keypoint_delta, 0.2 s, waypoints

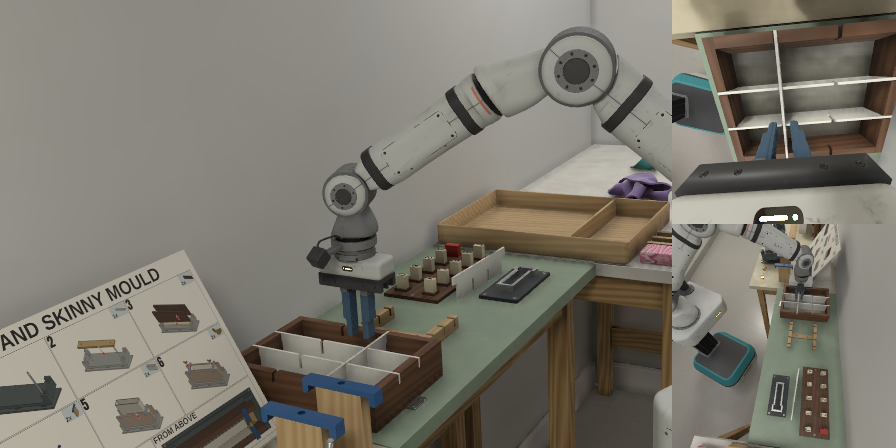R -7 563 1373, 0 100 1, -84 -1 54, 18. Camera 662, -2 27 96, 100 8 0

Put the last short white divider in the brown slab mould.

R521496539501499499501500499
